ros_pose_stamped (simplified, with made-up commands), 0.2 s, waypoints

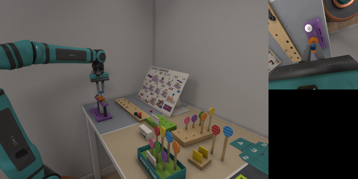R 510 71 971, 0 0 -100, -91 42 0, 18. Base. Camera -48 -721 1281, 71 63 -31, 66 -75 -4
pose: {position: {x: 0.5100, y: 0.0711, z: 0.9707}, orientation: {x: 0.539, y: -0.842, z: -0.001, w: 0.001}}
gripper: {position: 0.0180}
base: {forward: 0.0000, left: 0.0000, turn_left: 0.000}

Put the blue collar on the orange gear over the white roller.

pose: {position: {x: 0.5096, y: 0.0708, z: 0.9557}, orientation: {x: 0.539, y: -0.842, z: -0.001, w: 0.001}}
gripper: {position: 0.0117}
